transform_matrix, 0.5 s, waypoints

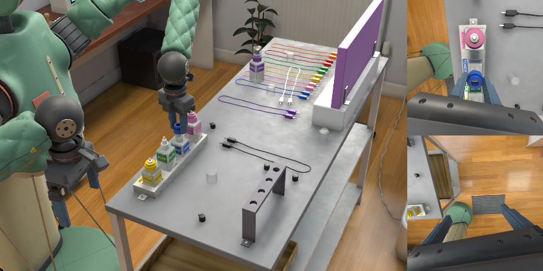R 524 -444 287, 0 0 -100, 0 -100 0, 110. L 525 88 123, 0 1 -100, 91 -41 -1, 34. Base. Camera 1051 -1091 998, -29 76 -58, 95 32 -4
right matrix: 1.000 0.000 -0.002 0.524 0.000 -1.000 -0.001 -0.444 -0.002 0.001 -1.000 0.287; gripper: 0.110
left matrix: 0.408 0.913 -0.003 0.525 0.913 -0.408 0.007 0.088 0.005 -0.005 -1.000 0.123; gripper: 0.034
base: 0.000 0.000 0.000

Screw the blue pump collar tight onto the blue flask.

right matrix: 1.000 0.000 -0.001 0.523 0.000 -1.000 -0.002 -0.445 -0.001 0.002 -1.000 0.287
left matrix: 0.538 0.843 -0.003 0.525 0.843 -0.538 -0.001 0.088 -0.002 -0.002 -1.000 0.098; gripper: 0.025
